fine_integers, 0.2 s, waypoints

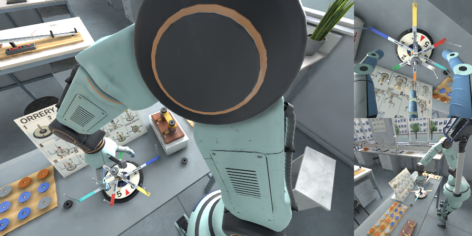R 335 250 1017, 1 1 -100, 3 100 1, 135, tips 0 -76 147, 65 38 147, -66 38 147. Base. Camera 35 169 1540, 52 -35 -78, -55 -84 0
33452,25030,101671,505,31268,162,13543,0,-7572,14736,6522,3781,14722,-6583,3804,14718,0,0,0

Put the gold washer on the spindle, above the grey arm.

34130,22786,102371,1187,31247,157,11803,0,-6672,14636,5622,3281,14622,-5683,3304,14618,-5,2,0
